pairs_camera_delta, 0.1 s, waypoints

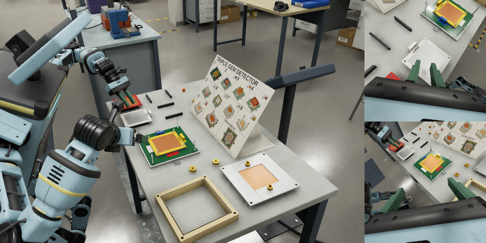R -171 51 898, 19 12 98, 98 7 -19, 110. L -251 -90 1395, 57 82 4, -62 46 -63, 26. Base. Camera 749, -5 -84 -54

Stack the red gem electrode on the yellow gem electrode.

R: position x=+0 y=+0 z=+0 rotation rx=+0.5 ry=+0.1 rz=+0.1 | L: position x=-68 y=-31 z=+55 rotation rx=+1.7 ry=+13.8 rz=+10.6 | base forward=+0 left=+0 turn_left=+0.0
